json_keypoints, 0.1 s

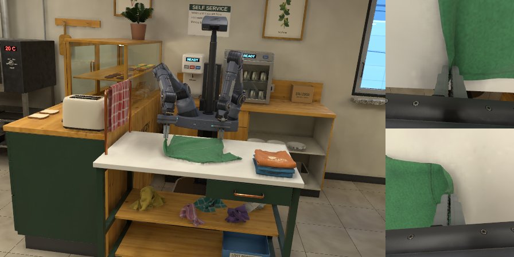R 675 -187 882, 30 1 -96, 2 -100 0, 3. L 334 120 799, -1 0 -100, -2 -100 0, 4. Base. Camera 2509 166 1452, -96 -11 -27, -13 99 6
{"right": {"points": [639.6, -188.3, 996.3, 674.8, -176.0, 881.7, 675.3, -198.6, 881.6]}, "left": {"points": [335.3, 119.5, 919.5, 334.1, 107.8, 799.5, 334.6, 131.7, 799.5]}, "base": [0.0, 0.0, 0.000]}

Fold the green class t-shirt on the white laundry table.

{"right": {"points": [637.8, -167.4, 1010.4, 672.7, -153.4, 895.7, 673.4, -178.6, 895.7]}, "left": {"points": [335.3, 119.5, 919.5, 334.2, 109.8, 799.5, 334.6, 129.8, 799.5]}, "base": [0.0, 0.2, 0.000]}
